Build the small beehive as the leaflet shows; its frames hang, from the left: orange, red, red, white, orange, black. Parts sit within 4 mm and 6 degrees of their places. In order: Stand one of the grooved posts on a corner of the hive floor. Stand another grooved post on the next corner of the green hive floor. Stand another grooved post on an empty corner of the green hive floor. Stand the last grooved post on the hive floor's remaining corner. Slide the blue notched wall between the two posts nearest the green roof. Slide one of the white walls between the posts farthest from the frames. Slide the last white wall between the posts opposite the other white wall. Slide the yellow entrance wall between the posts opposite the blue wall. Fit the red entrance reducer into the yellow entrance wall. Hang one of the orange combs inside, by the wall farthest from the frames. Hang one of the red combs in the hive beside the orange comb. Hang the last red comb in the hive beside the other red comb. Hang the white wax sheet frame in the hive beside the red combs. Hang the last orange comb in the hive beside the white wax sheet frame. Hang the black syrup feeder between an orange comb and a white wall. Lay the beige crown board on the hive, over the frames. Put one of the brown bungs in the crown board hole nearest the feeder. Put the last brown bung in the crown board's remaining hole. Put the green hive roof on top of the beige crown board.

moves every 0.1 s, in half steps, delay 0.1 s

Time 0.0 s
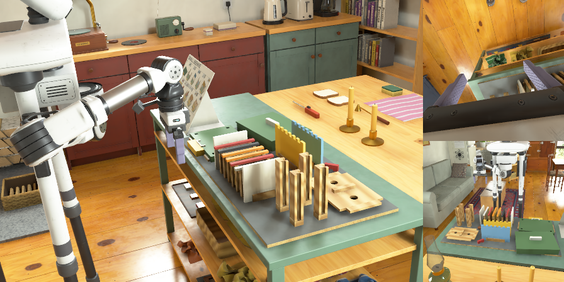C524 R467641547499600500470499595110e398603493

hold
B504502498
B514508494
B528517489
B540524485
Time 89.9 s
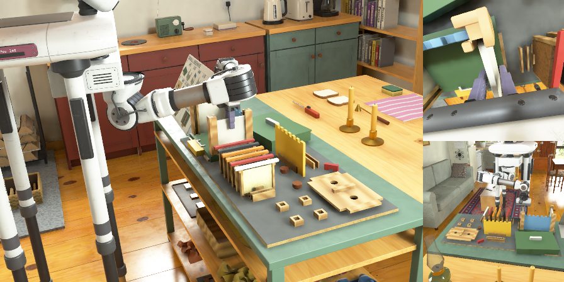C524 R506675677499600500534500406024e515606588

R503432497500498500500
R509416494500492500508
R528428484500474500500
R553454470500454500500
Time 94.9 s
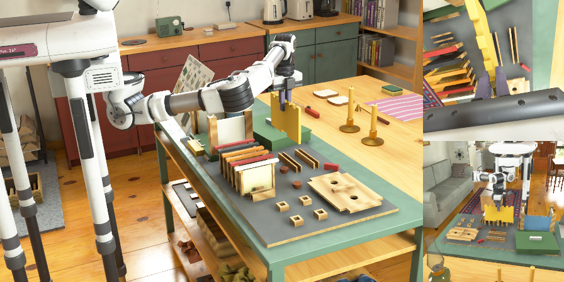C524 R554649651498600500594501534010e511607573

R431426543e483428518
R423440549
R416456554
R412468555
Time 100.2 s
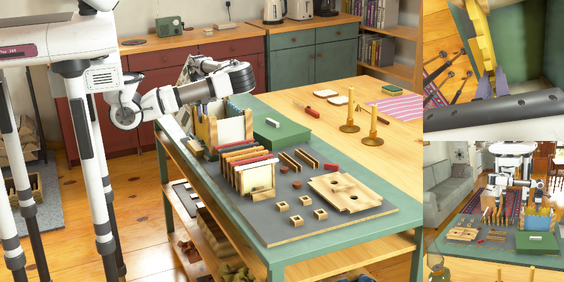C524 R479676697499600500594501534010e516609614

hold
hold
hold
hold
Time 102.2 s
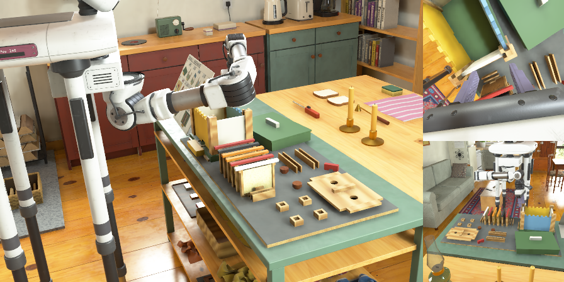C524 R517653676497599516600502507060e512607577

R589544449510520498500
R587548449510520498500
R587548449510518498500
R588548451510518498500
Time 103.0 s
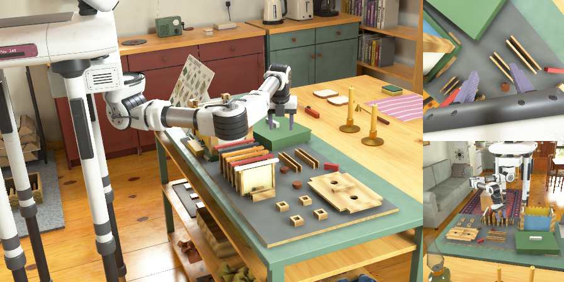C524 R554673655505595531598502479060e506625559

R589548449509518496500
R589548449509520496500
R589548449511520495500
R587546449510518494500
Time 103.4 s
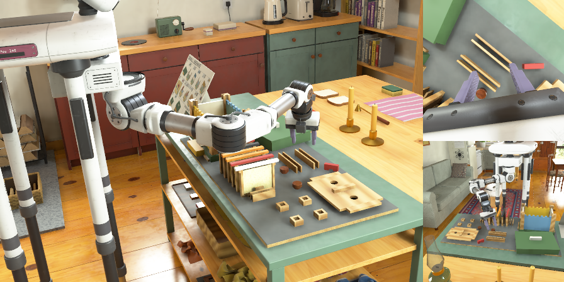C524 R573683644511593536594502466060e505632557

R583544454509518494500
R566536465507514495500
R546524475505510496500
R523510488
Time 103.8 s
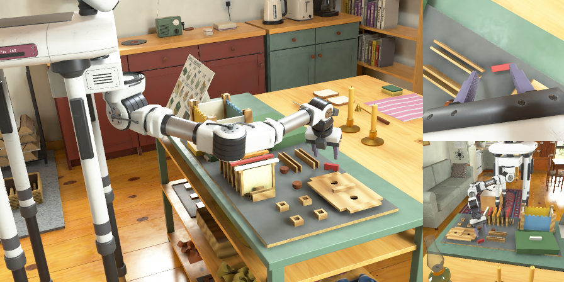C524 R589693634518590540589502455060e505639558

R507502497
hold
R500500500
R500502500
R499516503500502500500
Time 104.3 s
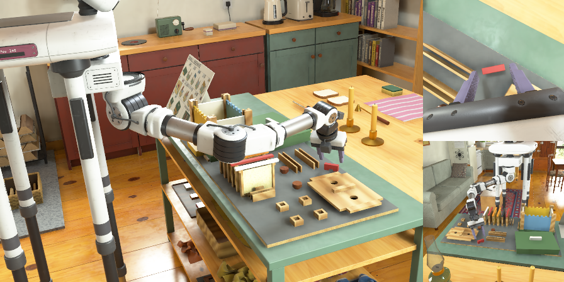C524 R592694633520589541588501453060e505640559

R498532505
R500540504
R501534502
R500520500
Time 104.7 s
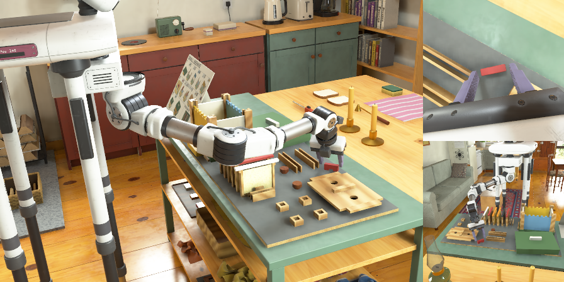C524 R592700633521589540588501452060e505643560

hold
hold
R500500500500500500480
hold
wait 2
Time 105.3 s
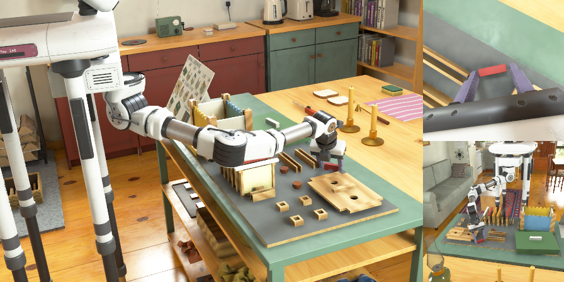C524 R592702633521589541588501452060e505644560

hold
hold
hold
hold
R500484500
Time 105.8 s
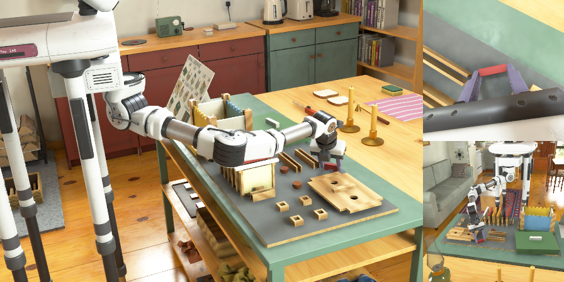C524 R592702633521589541588501452049e505644560

R498464501
R493438505500502500500
R484418509e499468487
R464410519500506500500
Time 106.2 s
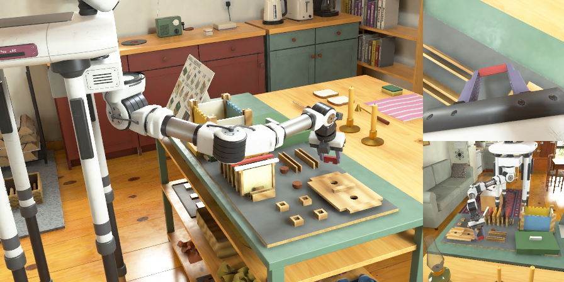C524 R591690634521589540587501451049e505639558

R445416529500510500500
R431426537500512500500
R421436541501512502500
R417444545501514502500
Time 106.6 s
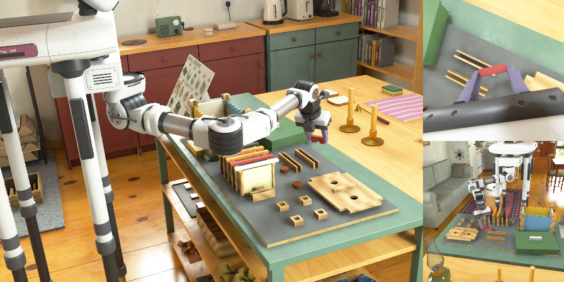C524 R579676640525589538584500445049e503632553

R413450546501516502500
R411456547500516500500
R409460548500514500500
R409462548499514503500
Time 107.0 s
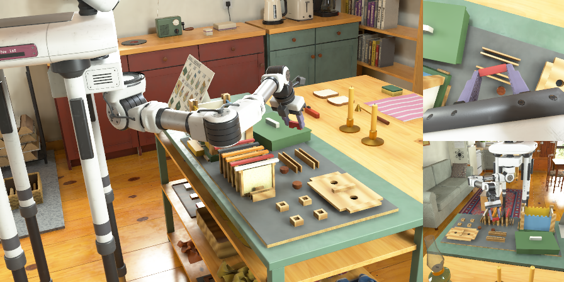C524 R561665650529589535577500436049e501624550

R407464548501516502500
R406468549501516502500
R406470549500516500500
R406470549498516501500
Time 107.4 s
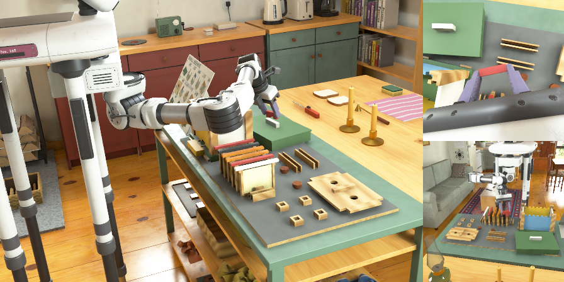C524 R541658660532589532569501427049e502616553

R406472549501516502500
R404474552501516502500e524464559
R404476550500516500500
R404478550500516500500
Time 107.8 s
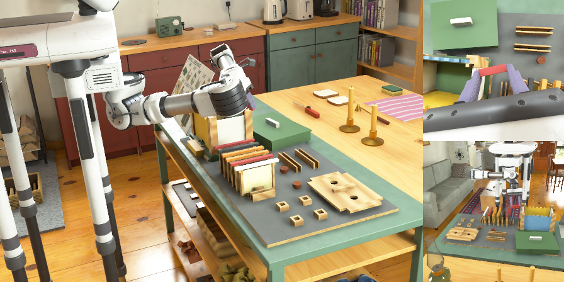C524 R521652670536589527559500420049e506607562

R404480550501516502500
R402484551501516502500
R402488551500516500500
R402494551498518501500e507462618
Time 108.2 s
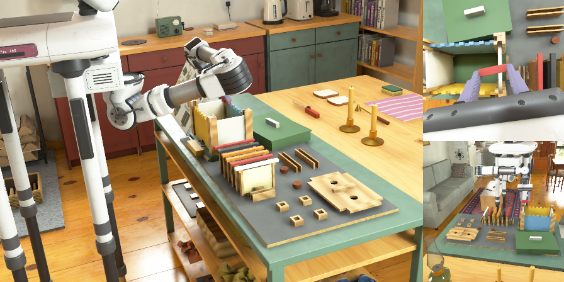C524 R501648680539589523549500413049e510597580

R402502551499518503500e511496629
R404518550501516502500e506508631
R410536545500514500500e494502623
R434564533500510500500e492510598
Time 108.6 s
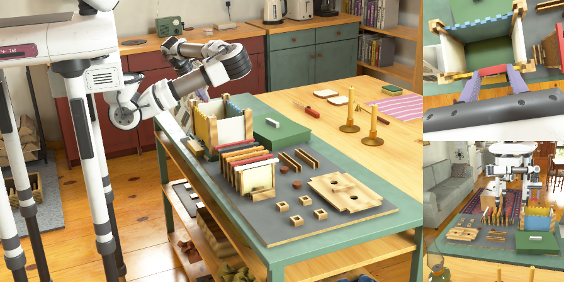C524 R481650691541589517538500408049e512593606

R459588521501506502500
R482604509501504502500
R495610504
R498610501
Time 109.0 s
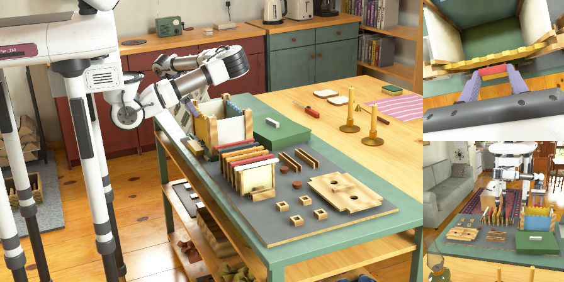C524 R473669695542590514533499406049e511598623

R500604500
R500580500
R500552500
R500526500
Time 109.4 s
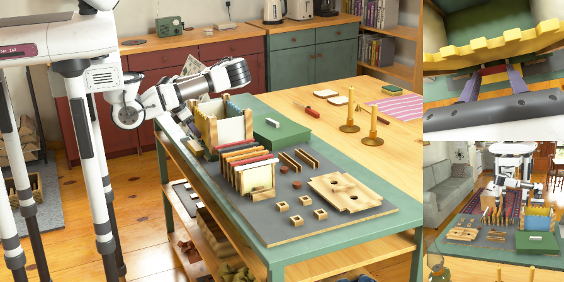C524 R472688695542590515534500406049e513609628

R500512500
hold
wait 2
R502500499
R504504500
